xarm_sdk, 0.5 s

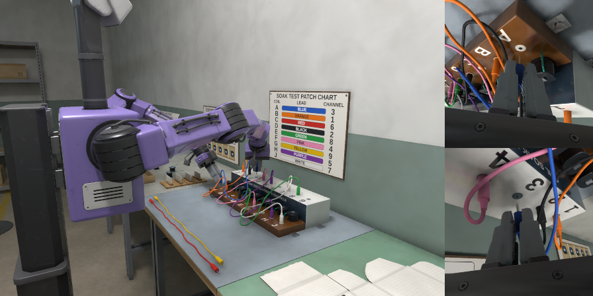R 661 138 132, 31 49 -81, -84 55 0, 10. L 540 255 73, 35 -46 -81, 80 60 0, 10. Base. Camera -32 -890 462, 45 87 -20, 89 -46 -1
right.set_servo_cartesian([661.1, 137.8, 131.6, 179.7, 35.5, -123.4])
right.set_gripper_position(89)
left.set_servo_cartesian([540.5, 255.4, 72.6, 179.8, 35.4, 126.8])
left.set_gripper_position(89)
base.move(0.0, 0.0, 0.0)

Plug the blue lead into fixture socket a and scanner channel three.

right.set_servo_cartesian([659.6, 138.2, 124.1, 180.2, 35.7, -123.0])
right.set_gripper_position(1)
left.set_servo_cartesian([539.1, 255.4, 65.7, 180.1, 35.8, 127.0])
left.set_gripper_position(0)
